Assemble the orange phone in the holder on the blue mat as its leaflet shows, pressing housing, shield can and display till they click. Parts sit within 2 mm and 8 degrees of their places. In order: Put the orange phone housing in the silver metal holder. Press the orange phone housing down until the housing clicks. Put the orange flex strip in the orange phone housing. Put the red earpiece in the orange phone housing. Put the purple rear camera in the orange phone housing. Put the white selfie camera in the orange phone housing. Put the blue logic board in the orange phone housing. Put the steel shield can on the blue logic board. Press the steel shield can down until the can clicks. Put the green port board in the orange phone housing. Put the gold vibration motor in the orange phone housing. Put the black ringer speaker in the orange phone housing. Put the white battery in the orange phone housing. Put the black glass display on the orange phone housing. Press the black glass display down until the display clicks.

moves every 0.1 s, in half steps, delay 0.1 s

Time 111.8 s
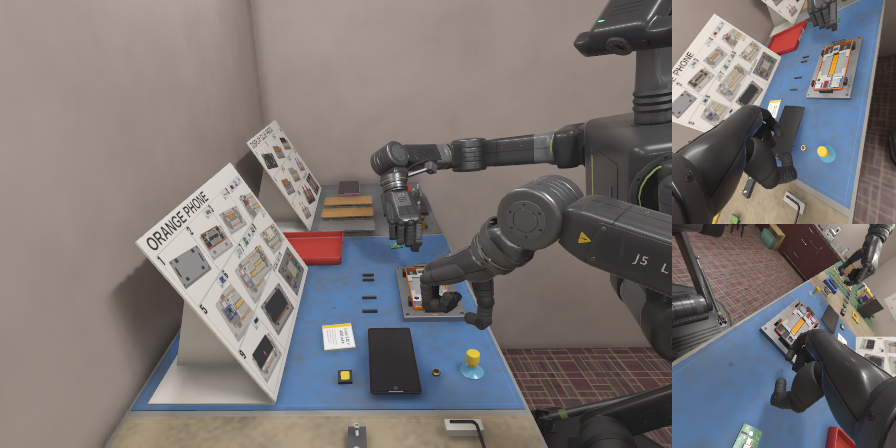C522 R539610480499600498519499402018t517524607i517569608m506544574r490540566l479539560e593572547 L540592378500600500567500426014t517474606i517433607m506456574r490460566l478461560e609553304

R491514597502506500500e527500527
R494516574e519502517
R494518550502502500500
R497514528
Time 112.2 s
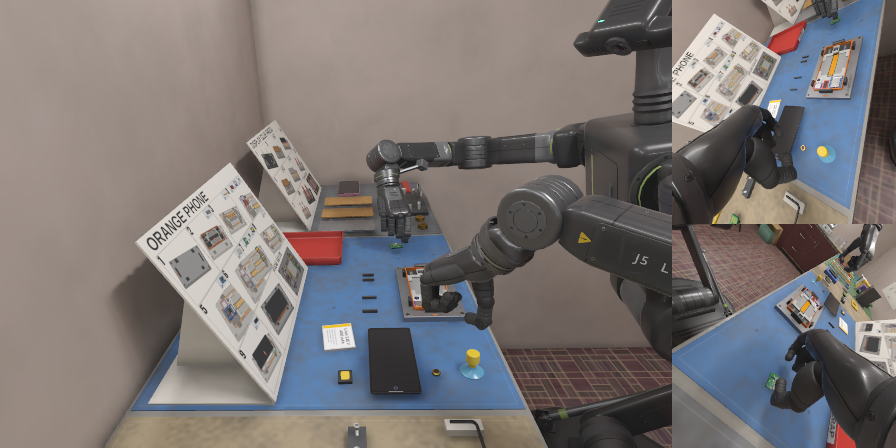C522 R537613498500600499515499401018t517524607i517569608m506544574r490540566l479539560e599572552 L540592378500600500567500426014t517474606i517433607m506456574r490460566l478461560e609553304

R501506512
hold
hold
hold
R502504500
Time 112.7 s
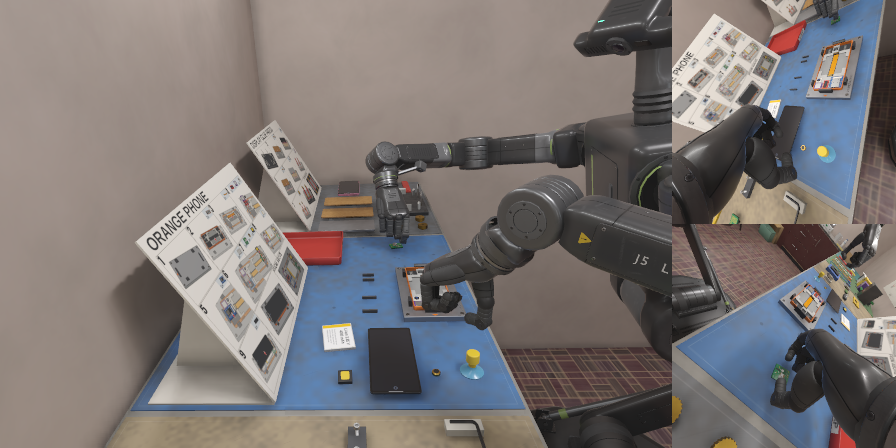C522 R537615500500600500515500401018t517524607i517569608m506544574r490540566l479539560e600572553 L540592378500600500567500426014t517474606i517433607m506456574r490460566l478461560e609553304

R502510500
R502516500
R502516500
R502514500
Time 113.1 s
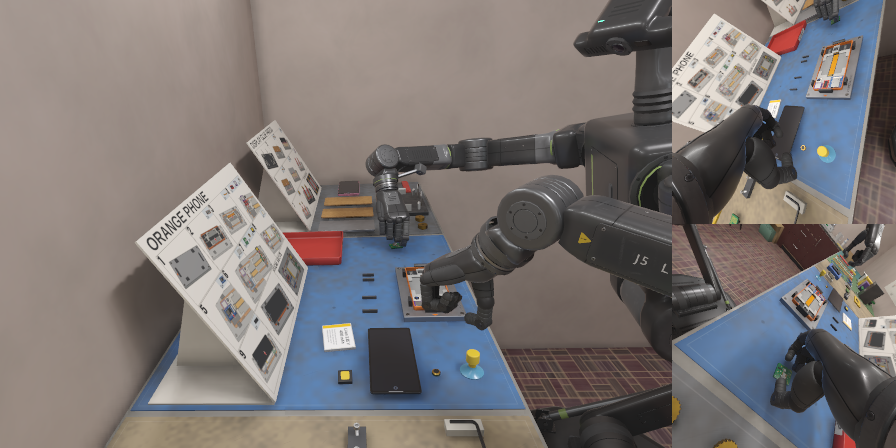C522 R537617500500600500515500401018t517524607i517569608m506544574r490540566l479539560e600573553 L540592378500600500567500426014t517474606i517433607m506456574r490460566l478461560e609553304

R502512502
R502508502
R502504502
hold
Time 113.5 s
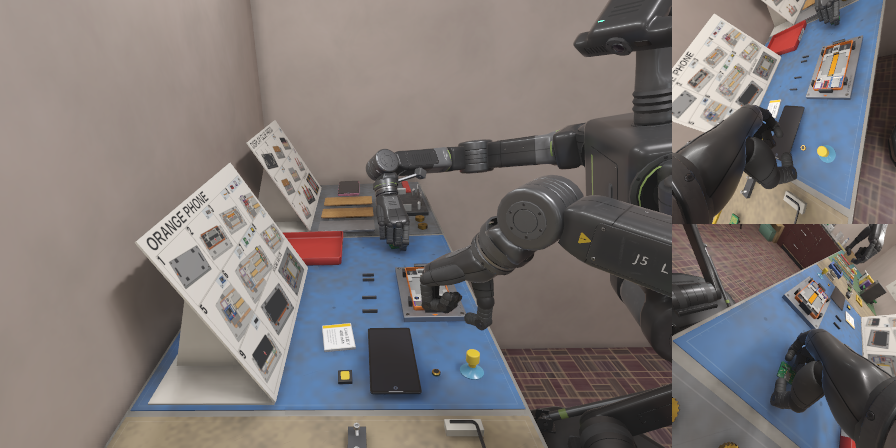C522 R537619500500600500515500401018t517524607i517569608m506544574r490540566l479539560e600574553 L540592378500600500567500426014t517474606i517433607m506456574r490460566l478461560e609553304

Rt500502500i500497500
Rt501504500i501495500
hold
Rt500504500i500495500
Ri500495500
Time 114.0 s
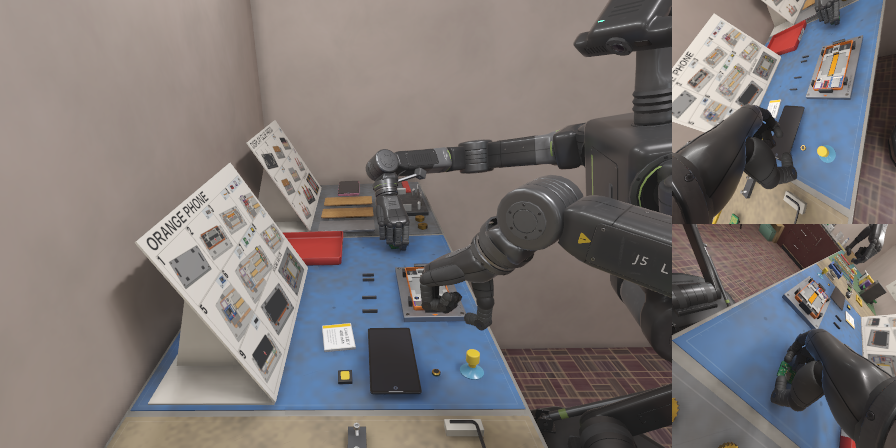C522 R537619500500600500515500401012t517527607i517565608m506544574r490540566l479539560e600575552 L540592378500600500567500426014t517474606i517433607m506456574r490460566l478461560e608553304

Rt500500499i500498499l500500499
Rt500502498i501497498m500500498r500500498l500500498
Rm500500497r500500497l500500497
Rt500504499i500495499m500500497
Rt500504498i501494498m500500497r500500497l501500497
